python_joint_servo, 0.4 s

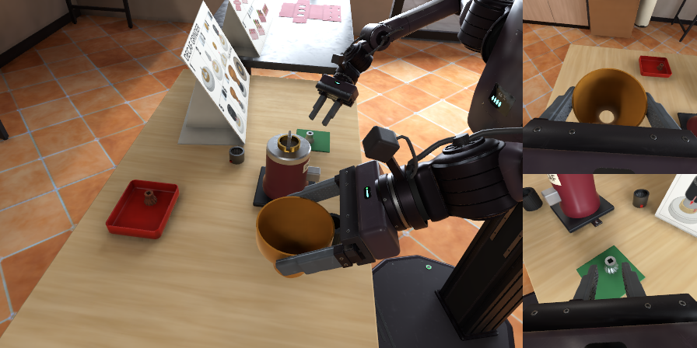R joints 95 119 -119 126 -28 16 -126, 386 -343 64, 61 51 -60, 64 -77 0, 35. L joints 121 70 -108 117 -46 -14 -62, 604 228 284, 79 -24 -56, -29 -96 0, 94. Torso joints 661. Base. Camera 693 513 641, -12 -74 -67, -99 15 2
right.servo_j([1.650, 2.082, -2.081, 2.193, -0.484, 0.285, -2.192])
right.gripper.move(0.035)
left.servo_j([2.116, 1.225, -1.893, 2.044, -0.801, -0.239, -1.088])
left.gripper.move(0.094)
torso.move(0.661)
base.move(0.000, 0.000, 0.000)

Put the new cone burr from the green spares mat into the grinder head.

right.servo_j([1.671, 1.927, -2.207, 2.149, -0.345, 0.194, -2.154])
left.servo_j([2.118, 1.227, -1.893, 2.047, -0.802, -0.239, -1.087])
left.gripper.move(0.088)
